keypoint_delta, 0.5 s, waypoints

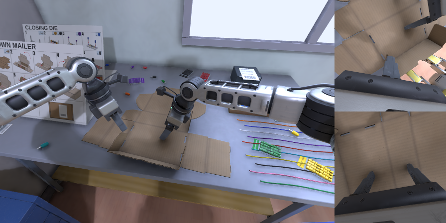R -2 450 394, -37 92 10, 27 0 96, 90. L -148 382 336, 33 94 -9, 53 -26 -81, 0. Base. Head 2 43. Camera 467, 0 68 73, 100 0 0

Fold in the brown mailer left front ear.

R499510500502500500502500500 L479511586465514534444509526 B500500500
